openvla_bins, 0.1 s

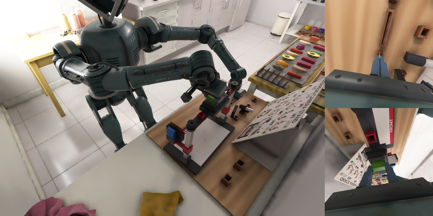R 183 -41 660, 37 36 86, -73 -47 51, 34. L 393 -28 1071, 0 70 71, 67 53 -52, 1. Base. Camera 1544, 0 -70 -71

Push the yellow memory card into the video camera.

128 129 130 128 128 128 59 128 128 128 128 128 128 4 128 128 128
